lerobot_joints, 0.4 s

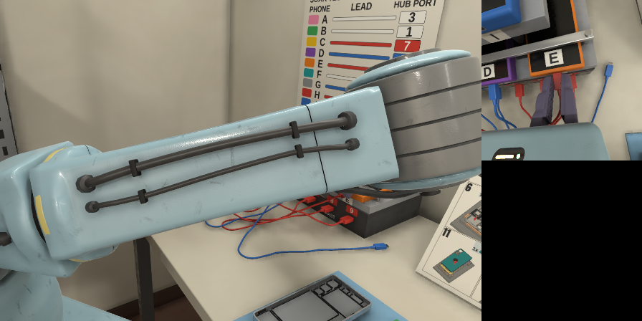R joints 73 73 74 112 69 -73 114, 598 -301 913, 60 -42 -68, -58 -81 -1, 11. Torso joints 530. Base. Camera -95 -330 1213, 88 33 -34, 37 -93 3
{"j1.pos": 73.0, "j2.pos": 72.8, "j3.pos": 74.0, "j4.pos": 112.2, "j5.pos": 69.0, "j6.pos": -72.5, "j7.pos": 113.6, "grip.pos": 16, "t1.pos": 529.5, "forward.pos": 0.0, "left.pos": 0.0, "turn_left.pos": 0.0}

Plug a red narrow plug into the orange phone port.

{"j1.pos": 72.9, "j2.pos": 72.9, "j3.pos": 73.9, "j4.pos": 112.2, "j5.pos": 68.3, "j6.pos": -72.7, "j7.pos": 113.8, "grip.pos": 35, "t1.pos": 529.5, "forward.pos": 0.1, "left.pos": 0.1, "turn_left.pos": 0.0}
